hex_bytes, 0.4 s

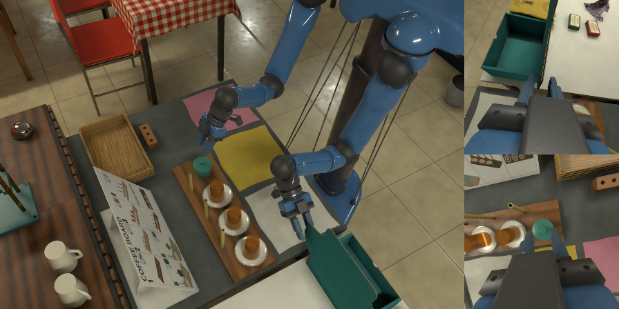R -69 1154 881, -35 92 -17, -47 -2 88, 36. L 263 1173 564, 36 64 -68, -88 0 -47, 30. Base. Camera 2130, 2 81 59, 100 -3 0

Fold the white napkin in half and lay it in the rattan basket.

7C17F57F07FE8077C29D27EC7FE745800800800ADE800800800
